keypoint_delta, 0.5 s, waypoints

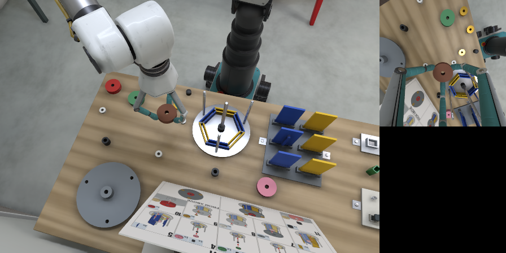R -80 607 314, 0 100 0, 93 0 36, 47, tips 0 -29 199, 26 15 199, -27 15 199. Camera 738, -3 91 41, 100 3 0

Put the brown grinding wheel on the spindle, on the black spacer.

R631419502521500491476500509t500507498i490494497m510494498
